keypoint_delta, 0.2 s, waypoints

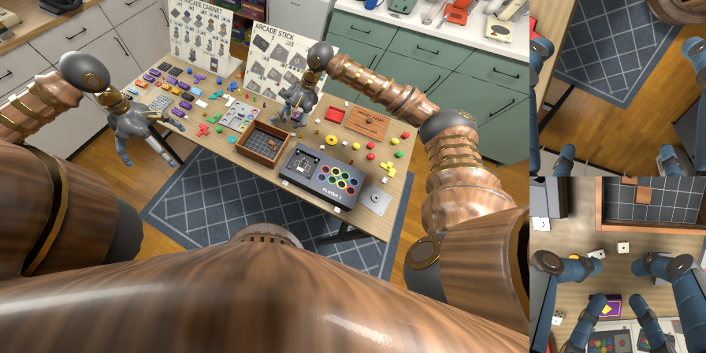R 131 635 578, -17 99 1, -35 -7 94, 57, tips 0 -40 179, 37 0 179, 0 36 179, -35 0 179. L -400 555 376, 0 100 0, 69 0 -72, 195, tips 0 110 179, 110 0 179, 0 -110 179, -110 0 179. Base. Camera 1523, 1 91 41, 100 -1 0

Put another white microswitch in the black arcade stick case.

R504501496493499509498500491t500505500i494500500m500494500r506500500 L500500500 B500500500
